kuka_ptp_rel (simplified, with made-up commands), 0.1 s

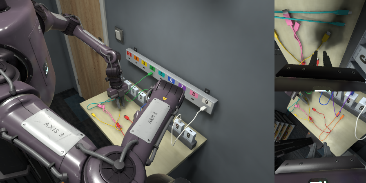R joints 72 49 -86 102 -72 9 74, 420 -121 193, -18 38 -91, 90 -32 -31, 22. L joints 41 58 -77 101 -51 -20 47, 396 212 36, 9 -23 -97, 94 34 0, 18. Torso joints 946. Base. Camera 280 -587 796, 20 75 -63, 97 -26 0

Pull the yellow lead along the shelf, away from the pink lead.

R: PTP_REL {A1 0.01, A2 -0.03, A3 -0.01, A4 -0.07, A5 -0.01, A6 0.03, A7 -0.03}
L: PTP_REL {A1 0.54, A2 2.08, A3 0.98, A4 3.64, A5 -1.93, A6 -0.04, A7 2.19}
